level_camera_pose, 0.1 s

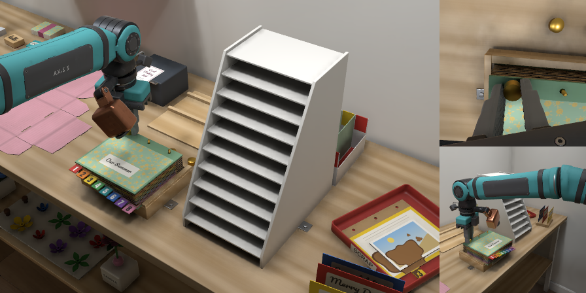R -224 788 1064, 0 100 0, 95 0 -31, 20. Base. Camera 884, -1 62 78, 100 2 0
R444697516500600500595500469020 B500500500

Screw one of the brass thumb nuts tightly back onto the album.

R444697516500600500599500488030
